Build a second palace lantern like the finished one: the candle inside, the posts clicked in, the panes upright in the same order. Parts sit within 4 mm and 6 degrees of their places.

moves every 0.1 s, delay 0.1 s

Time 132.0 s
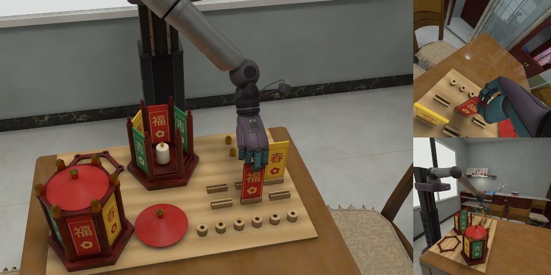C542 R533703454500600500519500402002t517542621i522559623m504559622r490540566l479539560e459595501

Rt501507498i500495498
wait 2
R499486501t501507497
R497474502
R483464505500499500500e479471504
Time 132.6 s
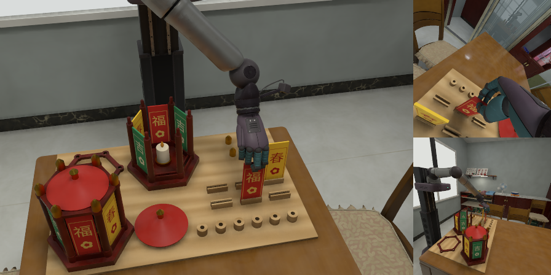C542 R533703454500600500519500402000t517543622i522558623m504558621r490540566l479539560e459595501

R466463509500498499500e464468507
R447469513500498499500e448466512
R436474516499497499500e441469516
R430479518499497499500e439471521
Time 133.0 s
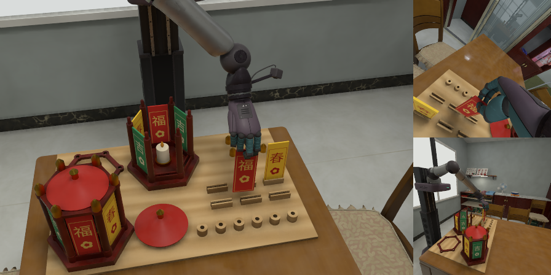C542 R525692456501600499520499402000t517543621i522558623m504557621r490540566l479539560e450585503

R428481518500496499500e438472526
R427482519500496499500e438473531
R427482519500496499500e441473535
R427482519e445473539
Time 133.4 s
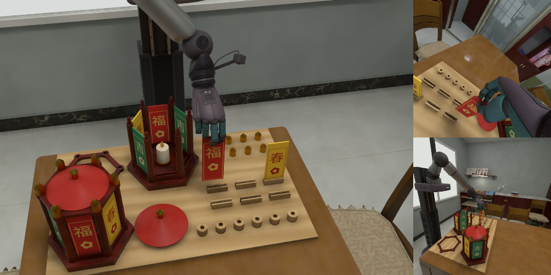C542 R503686461502600499524498403000t517543621i522558623m504557621r490540566l479539560e430576510

R429485518499497499500
R438499517500497499500
R449515514500497500500
R468529509500498500500
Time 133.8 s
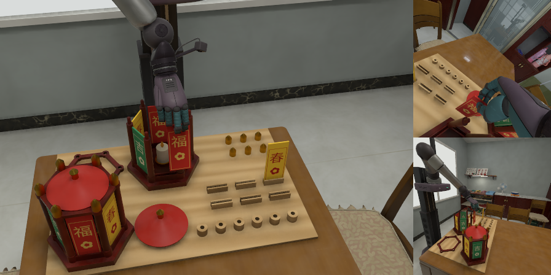C542 R480681466503600498527497404000t517543621i522558623m504557621r490540566l479539560e412569523

R483533505e480536503
R494526503
hold
hold
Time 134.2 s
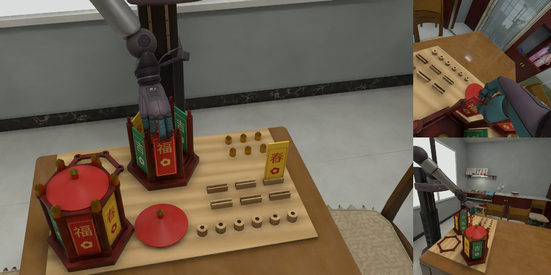C542 R472690468503600498529497404000t517543621i522558623m504557621r490540566l479539560e405577525

hold
hold
hold
hold
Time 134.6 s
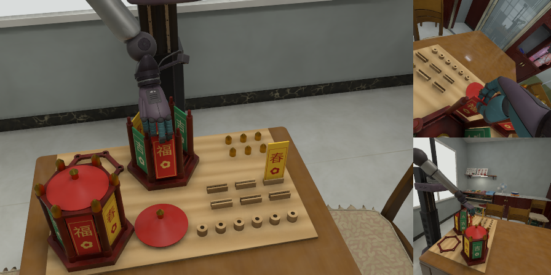C542 R472692469503600498529497404000t517543621i522558623m504557621r490540566l479539560e404579525

R501499501
hold
hold
R501502503501502500500
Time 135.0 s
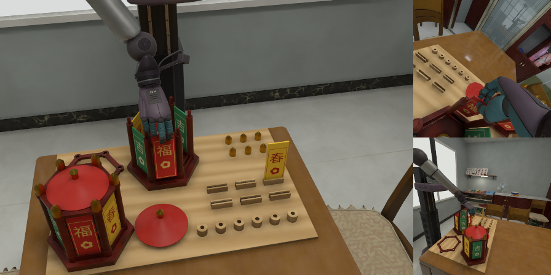C542 R472692468503600498529497404000t517543621i522558623m504557621r490540566l479539560e404579525

R500504506501503500500
R499504509501503500500
R499502510
R498500510
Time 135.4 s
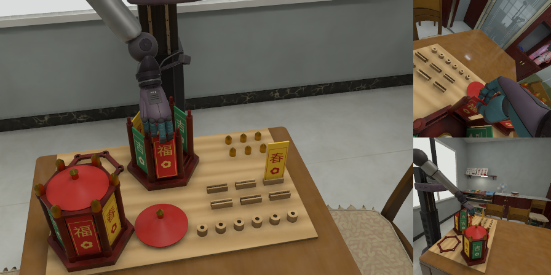C542 R472693470503600499527498404000t517543621i522558623m504557621r490540566l479539560e404580525

R499500509
R499500507
hold
hold
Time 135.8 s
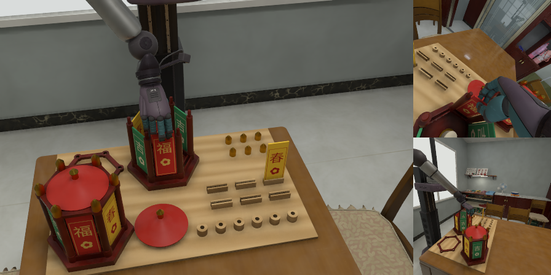C542 R471693472503600499526498403000t517543621i522558623m504557621r490540566l479539560e403580526

hold
R500499502501500501500
R499499503
hold
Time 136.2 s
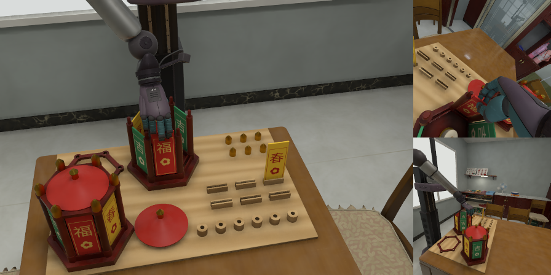C542 R471693473502600499526499403000t517543621i522558623m504557621r490540566l479539560e403580526

hold
hold
hold
R500503501
R500507501
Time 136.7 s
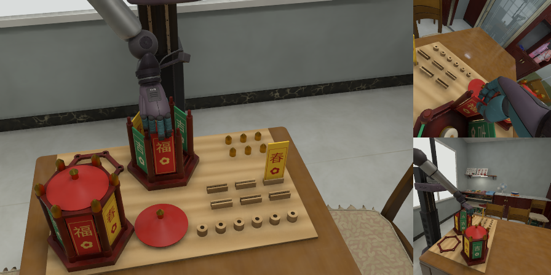C542 R471693473502600500526499403000t517543621i522558623m504557621r490540566l479539560e403579526

R500512501
R501514501e499517497
R501512501e497515499
hold
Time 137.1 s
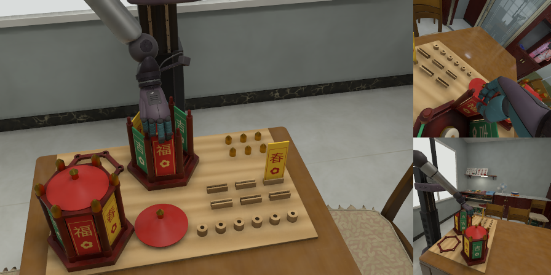C542 R471696473502600500526499403000t517543621i522558623m504557621r490540566l479539560e403582525

hold
hold
hold
Rt500503499i500498499m500498499
Rt500499500i500499500m500499500
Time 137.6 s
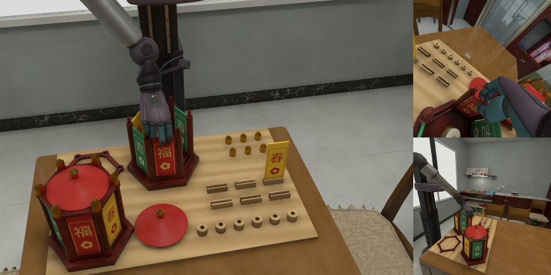C542 R471698473502600500526499403000t517543621i522558623m504557621r490540566l479539560e403585525

R500499501t500498500i500502500m500502500
R500497501t500497500i500503500m500503500
R500487501
R500475501t500496501m500502501
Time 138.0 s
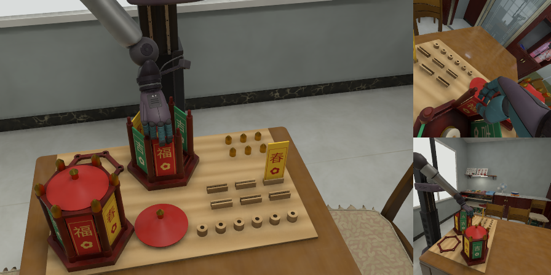C542 R471698473502600500526499403004t517541621i522560623m504559621r490540566l479539560e403585525

R501458501t499492502i501502502m501502503e508455507
R505446501t499491502i501503502m501504503e514442509
R519447501t499492502i501503502m502504503e523446503
R537457501501501500500t499494501i501503501m501504502e532459492
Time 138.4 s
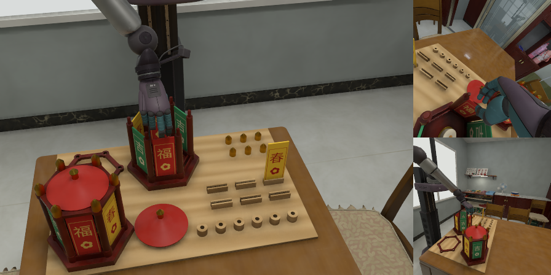C542 R471688473502600500526499403014t516534623i523563624m505562623r490540566l479539560e404574527

R554476501
R564491501500502501500
R568501501e546513464
R570505502500502501500e548518464
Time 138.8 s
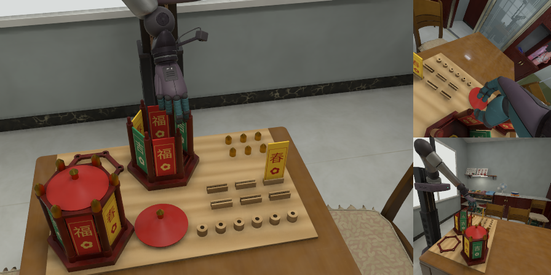C542 R485677473502600500525500403023t515528624i524566625m506566625r490540566l479539560e415564523

R570506502e550520467
R571506502500502500500e554520469
R571507501e557522472
R571506501e559521476
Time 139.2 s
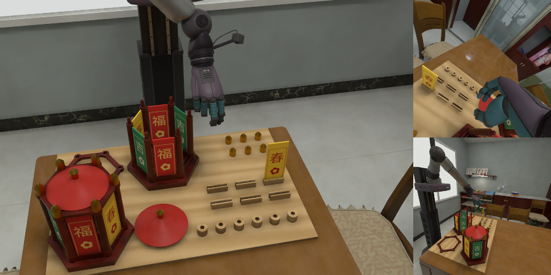C542 R507679473501600501523500403023t515528624i524566625m506566625r490540566l479539560e431570512

R571506501500502501500e560521480
R570507502
R568508502
R565512502499502500500
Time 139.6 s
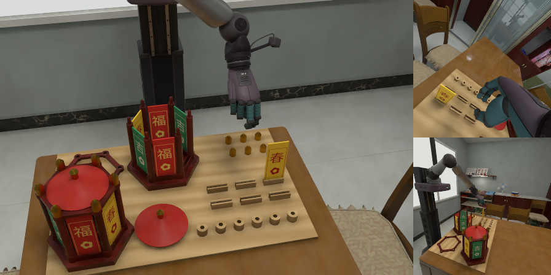C542 R530682473500600501521501402023t515528624i524566625m506566625r490540566l479539560e450577505

R552521501e550529494
R538531501e539533496
R520539501e526535497
R509541501e517533498
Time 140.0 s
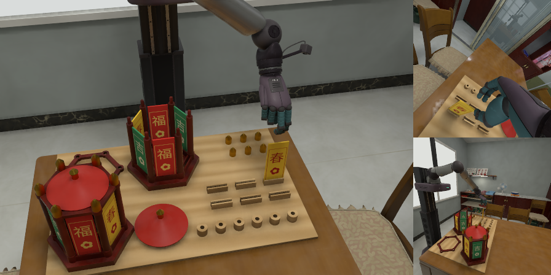C542 R548688473500600500520500402023t515528624i524566625m506566625r490540566l479539560e467585503

R502539501500500500500e510532498
R500534501e509526499
R499523501e506518498
R498513500
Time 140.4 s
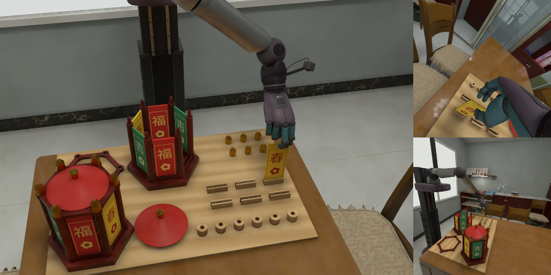C542 R551700473500600500520500402023t515528624i524566625m506566625r490540566l479539560e472595502

hold
hold
hold
R499499501
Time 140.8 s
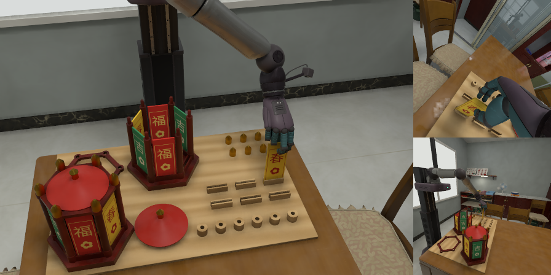C542 R551704473500600500520500402023t515528624i524566625m506566625r490540566l479539560e473597502

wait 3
R498499501
hold
hold
Rt499504501i498498500m499496499
Rt501510498i498495499m499495498
Rt501511497m499495498
Rt502512497i499495499m499495498
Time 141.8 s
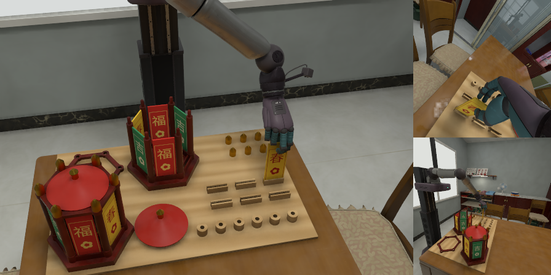C542 R551704473500600500520500402017t515531624i522564625m505563624r490540566l479539560e473597502

Rt501509498i500495499m499495498
Rt501508498i500495498m500495497
Rt501508497i500495498m500495497
Rt501510496i499495498
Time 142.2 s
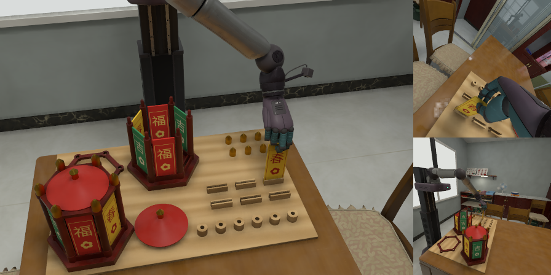C542 R551704473500600500520500402001t517542622i522558624m504558622r490540566l479539560e473597502

Ri499495498m500495497
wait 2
R499486501
R497474501500499500500
R488463503500494500500
R476462505500488500500e465466501
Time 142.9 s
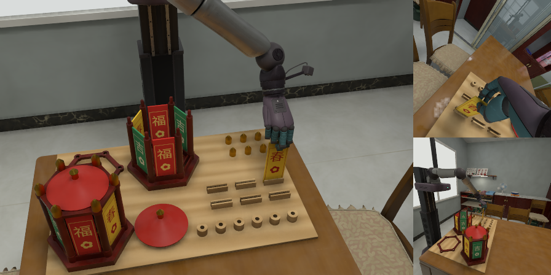C542 R551701473500600500520500402000t517543621i522558623m504558621r490540566l479539560e472595502

R464471507500482499500
R456482508500478499500
R452491509500476499500
R451496510500475499500
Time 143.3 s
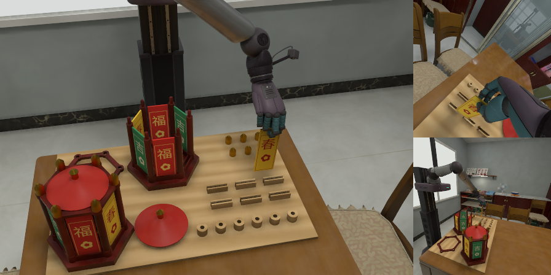C542 R542691474501600500535500406000t517543621i522558623m504557621r490540566l479539560e459584502

R450498511500474499500e447484512
R450498511500474499500e447483515
R450498511500474499500e451482517
R450498511500475499500e458482518
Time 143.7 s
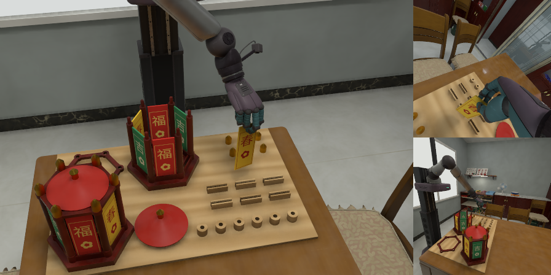C542 R527690477501600500560499420000t517543621i522558623m504557621r490540566l479539560e442578506

R451498511500474499500e463479519
R450498510500474499500e469480519
R451498510500474499500e474481518
R451498510501475500500e477483517
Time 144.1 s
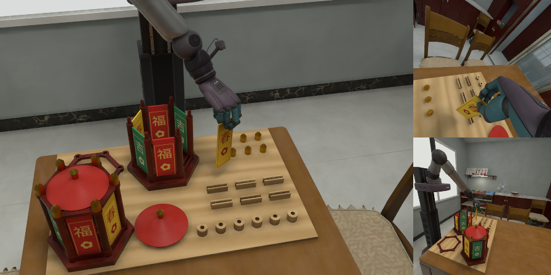C542 R511690480502600500580498440000t517543621i522558623m504557621r490540566l479539560e429573512

R450498510501475500500e480485516
R452499510501476500500
R461503508500480499500
R472509506500485499500
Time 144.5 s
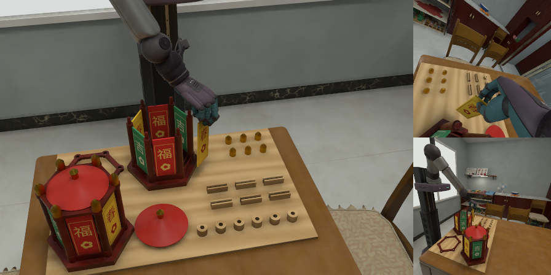C542 R496689483502600501593498464000t517543621i522558623m504557621r490540566l479539560e422568517

R483510504500491500500
R492506502500495500500
hold
hold
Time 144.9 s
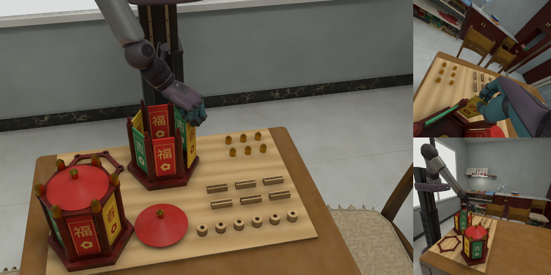C542 R488692484503600501597497477000t517543621i522558623m504557621r490540566l479539560e419569518

hold
hold
hold
hold
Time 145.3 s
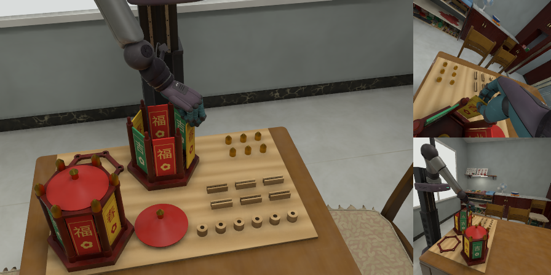C542 R488692484503600501597498478000t517543621i522558623m504557621r490540566l479539560e419569518

R501500501
hold
hold
R497503501501500499500
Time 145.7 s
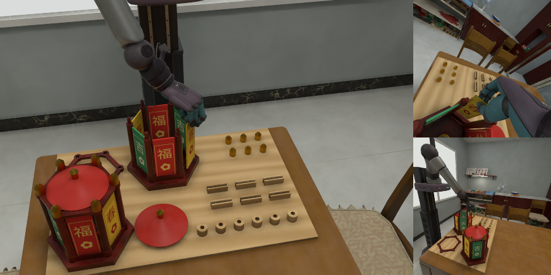C542 R488692484503600501597498478000t517543621i522558623m504557621r490540566l479539560e419569518

R493505502502499499500
R490505502
R490503503502500499500
R491501504
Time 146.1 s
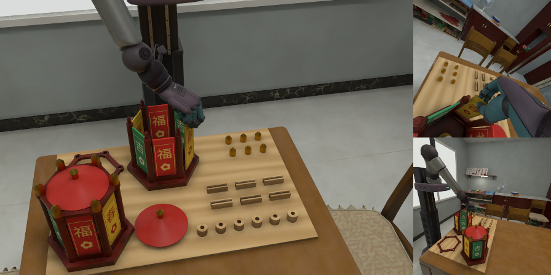C542 R487693484503600503598497478000t517543621i522558623m504557621r490540566l479539560e418571518

R493500504
R495499503
hold
hold
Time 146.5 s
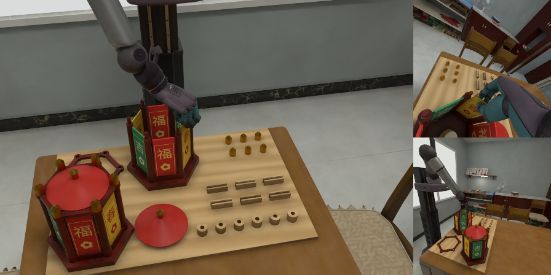C542 R484694485504600504597497478000t517543621i522558623m504557621r490540566l479539560e416571519

hold
hold
R499503501
R498507501
R498512501
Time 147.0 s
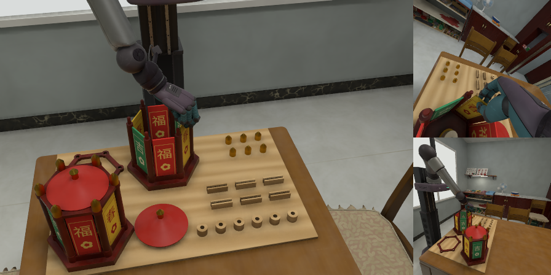C542 R484694485504600504597497478000t517543621i522558623m504557621r490540566l479539560e416571519

R499514501
R500511501
hold
R500502501
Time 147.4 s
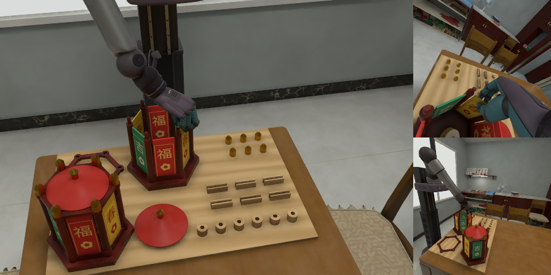C542 R484698485504600504597497478000t517543621i522558623m504557621r490540566l479539560e416575518

hold
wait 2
Rt500504498i500497499m500498499
Rt500501500i500499500m500499500
Rt500498500i500502500m500502500
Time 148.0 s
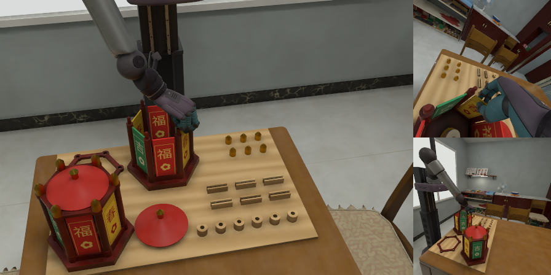C542 R483699485504600504597497478000t517543621i522559624m504557621r490540566l479539560e415575518

Rt500496500i500504500m500504500
Rt499488501i500509500m500510501
Rt499485502i501510501m501511503
Rt499487502i501506501m502507503
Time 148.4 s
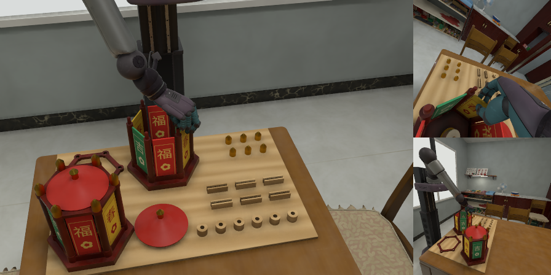C542 R484699485504600504597497478014t516535622i522565624m504564622r490540566l479539560e415575518

Rt499492502m502503503
Ri501500501
Rm501501501
R500493501t500499500
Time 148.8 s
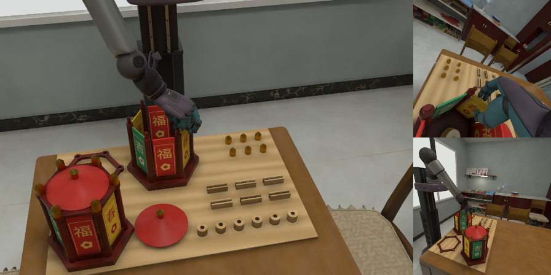C542 R484698485504600504597497478029t515525624i523569625m506569625r490540566l479539560e415575518

R500483501
R498467500499501500500i500501500
R496453499499503500500
R489451498500507500500
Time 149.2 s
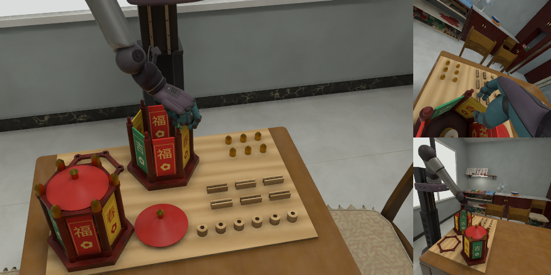C542 R483693485504600504597497477030t515524624i523570625m506570625r490540566l479539560e416572519

R481462496500513501500
R474477493500519501500
R470489490500522501500
R468495490500524501500
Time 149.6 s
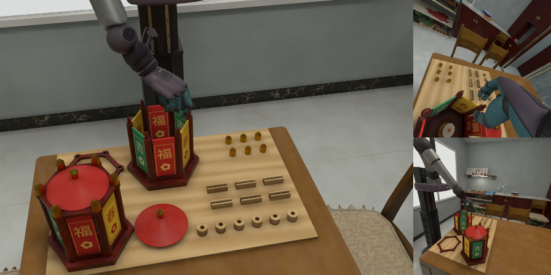C542 R477681483504600503593497463031t515524624i523570625m506570625r490540566l479539560e414560526

R467498490500524501500
R467499490500524501500
R467499490499524501500
R468499490499524501500
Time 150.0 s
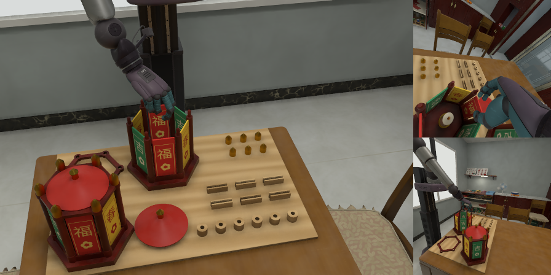C542 R467680479504600502580498440031t515524624i523570625m506570625r490540566l479539560e408559532

R468499490499524502500
R468499490500524502500
R468498490500524502500
R468498490500524501500
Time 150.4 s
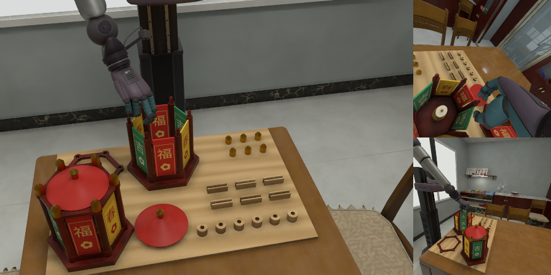C542 R457680476502600501562499421031t515524624i523570625m506570625r490540566l479539560e403559537

R468498490499524501500e487504513
R468499490499523501500e487506512
R469499490500523502500e488506511
R472499491500521501500e491505508
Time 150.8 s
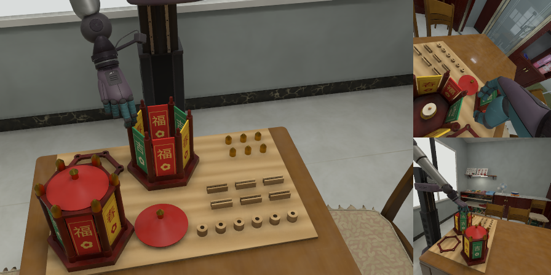C542 R446680472501600500539499408031t515524624i523570625m506570625r490540566l479539560e399560541

R477499493500518501500
R483499496500513501500
hold
hold
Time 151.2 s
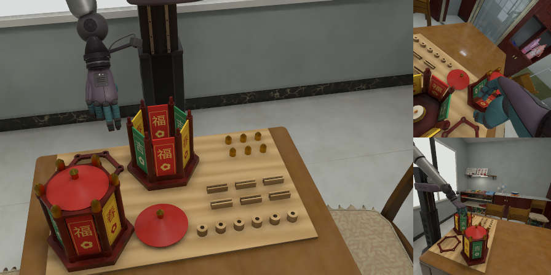C542 R439680469501600500521500402031t515524624i523570625m506570625r490540566l479539560e397561543

hold
hold
hold
R496509500
R490520498
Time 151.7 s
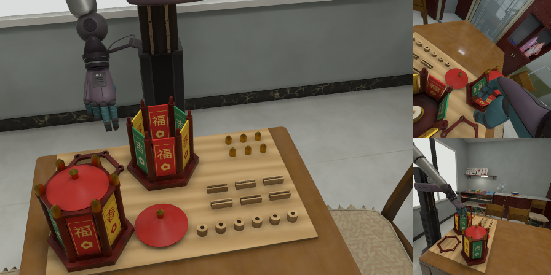C542 R439680469500600500520500402031t515524624i523570625m506570625r490540566l479539560e397561543

R483537496
R477550495
R474559495
R472563495499500500500e479566503
